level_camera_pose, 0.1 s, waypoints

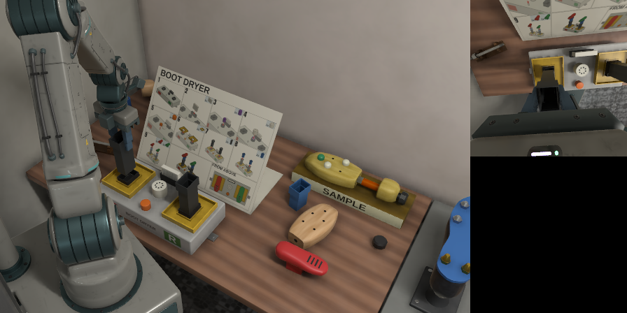R -295 857 975, 0 100 0, 84 0 -55, 36. Base. Camera 1059, 0 68 73, 100 -1 0
R426714494500600500584500445036 B500500500

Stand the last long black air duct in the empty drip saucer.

R426718494500600500584500445030
